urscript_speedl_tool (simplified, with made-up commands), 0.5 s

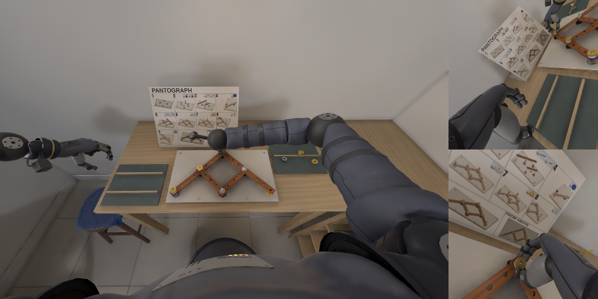R -9 571 432, -1 100 0, 25 0 97, 18, tips 15 32 123, 23 66 125, 6 64 124, -10 40 61, -21 40 55. L -475 489 311, 0 100 0, -56 0 -83, 41, tips 15 -19 124, 24 -75 125, 6 -75 125, -10 -40 65, -21 -39 59. Base. Head -9 53. Camera 640, 0 80 61, 100 0 0

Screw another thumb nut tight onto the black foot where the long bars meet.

right: speedl(in_tool([0.002, 0.001, 0.000, 0.00, -0.01, 1.09]), a=5)
right: rq_move(253)
right: set_thumb([0.003, 0.007, -0.004])
right: set_index([-0.001, -0.007, -0.001])
right: set_middle([-0.001, -0.005, -0.001])
right: set_ring([0.000, 0.001, -0.006])
right: set_little([-0.001, 0.001, -0.005])
left: speedl(in_tool([0.000, 0.000, 0.000, 0.00, 0.00, 0.00]), a=5)
left: rq_move(145)
left: set_thumb([0.000, 0.000, 0.000])
left: set_index([0.000, 0.000, 0.000])
left: set_middle([0.000, 0.000, 0.000])
left: set_ring([0.000, 0.000, 0.000])
left: set_little([0.000, 0.000, 0.000])
set_base([0.000, 0.000, 0.000])
set_head([0.00, 0.00])
